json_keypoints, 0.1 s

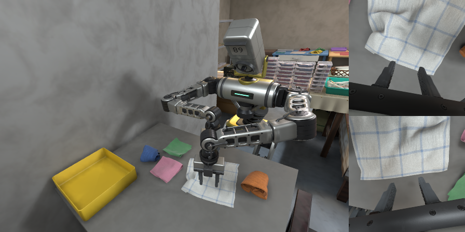R 340 -32 70, 0 0 -100, 55 -84 1, 50. L 522 66 74, 0 0 -100, -47 89 0, 50. Base. Camera 943 330 637, -63 -63 -45, -68 73 -8
{"right": {"points": [339.6, -31.9, 190.2, 321.0, -3.1, 70.0, 359.4, -61.3, 70.3]}, "left": {"points": [522.5, 66.0, 194.4, 506.0, 97.0, 74.4, 538.5, 35.2, 74.3]}, "base": [0.0, 0.0, 0.000]}

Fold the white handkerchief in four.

{"right": {"points": [340.2, -23.1, 174.2, 323.0, 7.7, 54.3, 356.9, -53.2, 54.1]}, "left": {"points": [535.1, 57.4, 175.7, 522.4, 89.6, 55.6, 548.0, 24.7, 55.8]}}
